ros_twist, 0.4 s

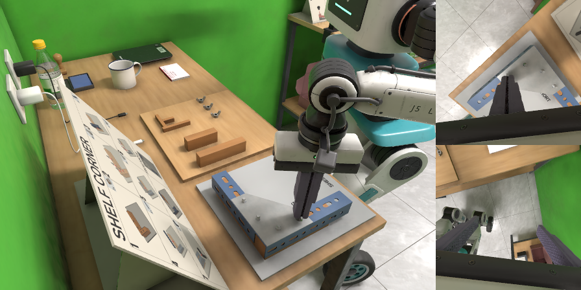R 349 -380 296, 0 0 -100, 0 -100 0, 128. L 375 468 85, 0 0 -100, 99 -17 0, 3. Base. Camera 570 831 548, -8 -77 -63, -99 11 0

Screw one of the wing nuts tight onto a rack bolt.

right_twist: {linear: {x: 0.000, y: 0.000, z: 0.000}, angular: {x: 0.00, y: 0.00, z: 0.00}}
right_gripper: {position: 0.128}
left_twist: {linear: {x: 0.001, y: 0.000, z: -0.001}, angular: {x: 0.00, y: 0.00, z: -2.24}}
left_gripper: {position: 0.000}
cmd_vel: {linear: {x: 0.000, y: 0.000}, angular: {z: 0.000}}
